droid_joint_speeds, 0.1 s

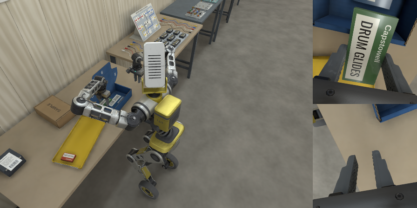R joints 113 58 -94 127 -71 95 -21, 331 -201 166, 1 0 -100, 100 0 1, 24. L joints 117 32 -111 107 -70 79 -13, 405 108 125, 0 1 -100, -99 -14 0, 53. Torso joints 319. Base. Camera -464 780 1199, 37 -59 -72, -83 -55 3

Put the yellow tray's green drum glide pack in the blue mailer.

[0.00, 0.00, 0.00, -0.01, 0.00, 0.00, 0.00, 0.78, -0.23, -0.90, 0.18, -0.72, 0.07, -0.01, 0.22, 0.55, -0.001, 0.000, 0.000, 0.00]
